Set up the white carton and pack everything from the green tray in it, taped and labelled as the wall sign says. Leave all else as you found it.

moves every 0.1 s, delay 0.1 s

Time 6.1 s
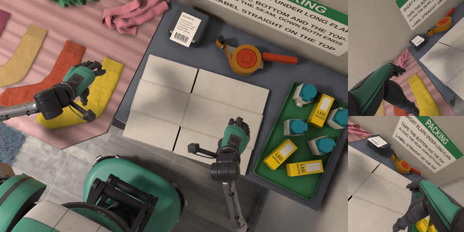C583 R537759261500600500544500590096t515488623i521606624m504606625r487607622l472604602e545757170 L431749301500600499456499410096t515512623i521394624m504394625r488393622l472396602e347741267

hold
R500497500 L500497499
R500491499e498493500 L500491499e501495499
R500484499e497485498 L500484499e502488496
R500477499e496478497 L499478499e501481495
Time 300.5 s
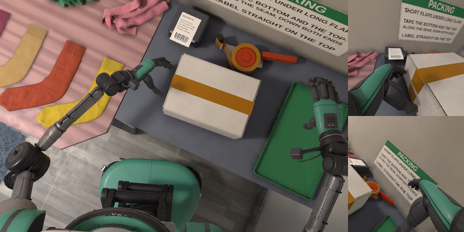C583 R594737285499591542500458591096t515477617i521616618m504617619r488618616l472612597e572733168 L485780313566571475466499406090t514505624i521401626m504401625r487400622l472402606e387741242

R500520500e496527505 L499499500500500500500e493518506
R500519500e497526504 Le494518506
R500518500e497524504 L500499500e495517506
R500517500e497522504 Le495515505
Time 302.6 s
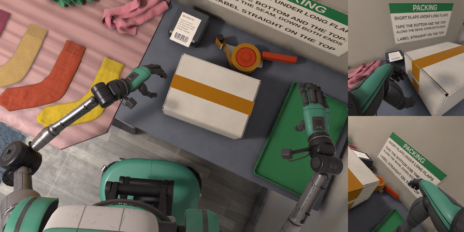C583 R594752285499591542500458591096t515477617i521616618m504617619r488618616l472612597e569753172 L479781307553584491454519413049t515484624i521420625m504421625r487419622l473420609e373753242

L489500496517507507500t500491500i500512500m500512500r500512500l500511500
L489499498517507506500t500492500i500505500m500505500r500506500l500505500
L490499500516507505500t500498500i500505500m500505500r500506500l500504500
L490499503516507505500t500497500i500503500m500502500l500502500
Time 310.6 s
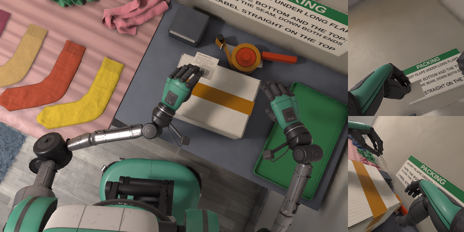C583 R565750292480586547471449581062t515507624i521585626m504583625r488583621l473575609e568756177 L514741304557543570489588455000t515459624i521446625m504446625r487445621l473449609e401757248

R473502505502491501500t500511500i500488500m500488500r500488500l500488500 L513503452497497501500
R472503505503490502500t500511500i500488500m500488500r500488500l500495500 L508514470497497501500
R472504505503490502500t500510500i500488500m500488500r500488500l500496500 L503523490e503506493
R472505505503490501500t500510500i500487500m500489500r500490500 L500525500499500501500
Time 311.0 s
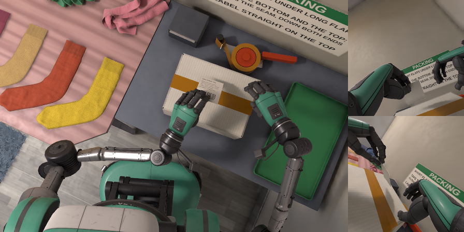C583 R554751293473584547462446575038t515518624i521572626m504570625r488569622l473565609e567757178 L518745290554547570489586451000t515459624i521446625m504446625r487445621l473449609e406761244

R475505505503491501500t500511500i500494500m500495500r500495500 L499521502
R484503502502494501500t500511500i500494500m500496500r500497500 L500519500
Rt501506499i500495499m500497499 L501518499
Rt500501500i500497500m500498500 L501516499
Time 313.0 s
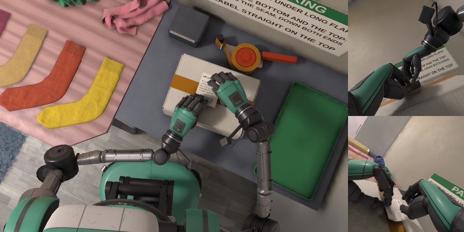C583 R525756303467583546455444569012t515533624i521560625m504560625r488561622l473563609e564761188 L518763290555547569487586451000t515459624i521446625m504446625r487445621l473449609e404764240

R495512502
R499510500
R500508499
R500507500
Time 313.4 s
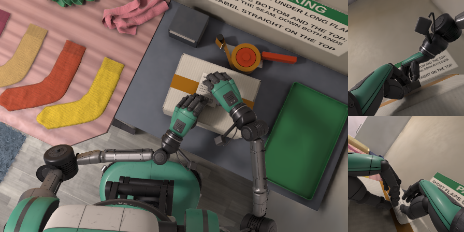C583 R524760303467582547455443569010t516535624i521560625m504560625r488561622l473563609e562762187 L518763290555547569486587452000t515459624i521446625m504446625r487445621l473449609e404764240

R500505500t499498501
Rt499496501
Rt499494502
Rt499493502
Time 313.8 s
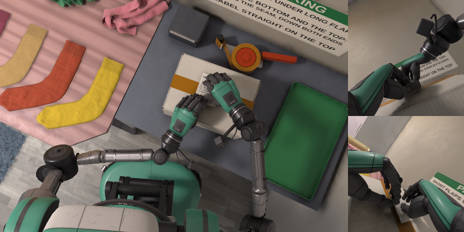C583 R524761303467582547455443569007t516538623i521560625m504560625r488561622l473563609e562762187 L518763290555547569486587452000t515460625i521446625m504446625r487445621l473449609e404764240

R500503500t499492502 Li500501500
R500504500t499491502 Lt500499500
R500505500t499490502 Lt500501500i500499500m500499500r500499500l500499500
Rt498489503 L500499500t500501500m500498500r500498500l500498500
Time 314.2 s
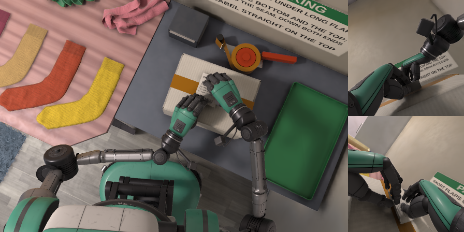C583 R524761303467582547455443569008t516538623i521560625m504560625r488561622l473563609e562762187 L518763290555547569486587452000t514461625i521446625m504446625r487445621l473449609e404764240

Lt501501499i500497500m500497500r500497500l500497500
Rt498488503 L500498500t501501499i500497500m500497500r500497500l500497500
Rt498487503 Lt501504499i500495500m500495500r500495500l500495500
Rt498486503 L500498500r500497500l500493500
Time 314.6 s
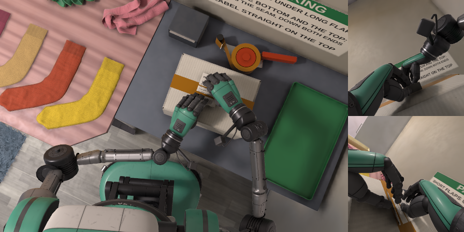C583 R524761303467582547455443569008t516537624i521560625m504560625r488561622l473563609e562762187 L518762290555547569486587452009t514466625i521443625m504442625r487441621l473445609e404764240

Rt498485503 Lt502501499
Ll500495500
Rt498484502 L500498499
Rt498483502 L499498498t502497499
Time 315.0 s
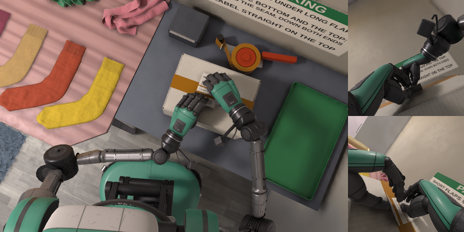C583 R524761303467582547455443569009t515537624i521560625m504560625r488561622l473563609e562762187 L518762290555547569486587452015t514470624i521440625m504439625r487439621l473438609e404764240

L498497496
Rt497482503 L497497492t502495499
L495496489
Rt496482503 L492496485t502493499e491500498
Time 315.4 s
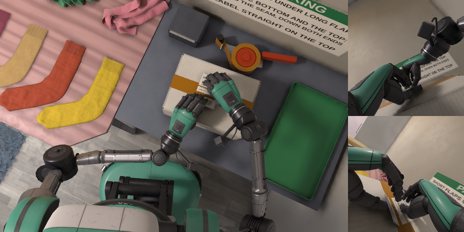C583 R524761303467582547455443569011t517535624i521560625m504560625r488561622l473563609e562762187 L517762289554547569486586452017t514471625i521440625m504439625r487439621l473438609e403764240

Rt494483502 L490497484t503492498e489501498
Rt492484502 L493497488t503491498
L497501496499500500500t500499500
Rt492484502 L501500501t499502501
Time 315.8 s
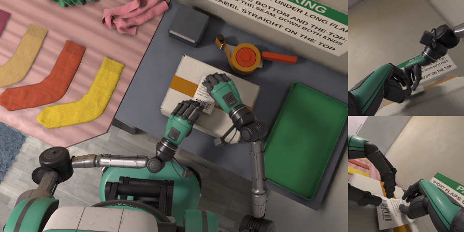C583 R523760303467582547455443569012t517533624i521560625m504560625r488561622l473563609e562762187 L514761284555547569487587452009t517464623i521440625m504439625r487439621l473438609e400765239

hold
Rt491485501
Lt499501500
Rt490485501 L501501502
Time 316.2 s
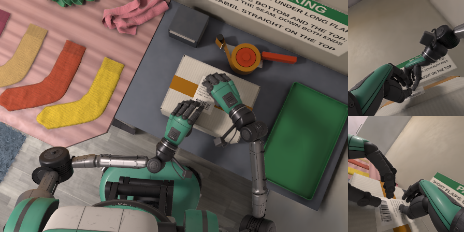C583 R523760303467582547455443569012t517533624i521560625m504560625r488561622l473563609e562762187 L514761284555547569487586451012t516466624i521440625m504439625r487439621l473438609e400765239

L502501503
hold
Rt491485502
Rt491485502
hold
R502504502 L493500505t500506500i500493500m500494500r500494500l500493500
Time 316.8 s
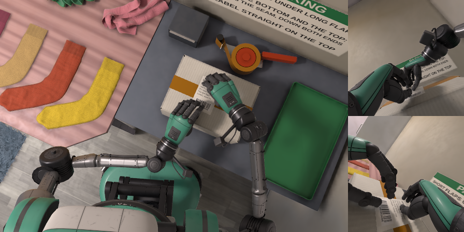C583 R523760303467582547455443569012t515533624i521560625m504560625r488561622l473563609e562762187 L514761284555547569487586451012t515467624i521440625m504439625r487439621l473438609e400765239

R502498502t491486502 L480499512t500512500i500488500m500489500r500488500l500491500
R500494506499501499500 L471497518t500516500i500484500m500487500l499484500
R496493512500503499500t496489501 L468495520t500518500i500483500m500486500r500487500l500485500
R494496516500504500500t499494500 L468492520t500514500i500487500m500486500r500488500l500485500
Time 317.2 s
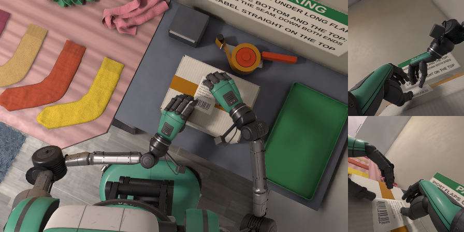C583 R523759304468583546455444570021t508524626i521560625m504560625r488561622l473563609e563762190 L505760289555547569487586451038t515480624i521426625m504428625r487428621l472425610e389762240

R493501515500504500500t502500500 L470488521r500488500e471484506
R495505511t505507499 L472485522r500493500
R497509505t506509499 L473484522
R499509501t506508499 L473484521
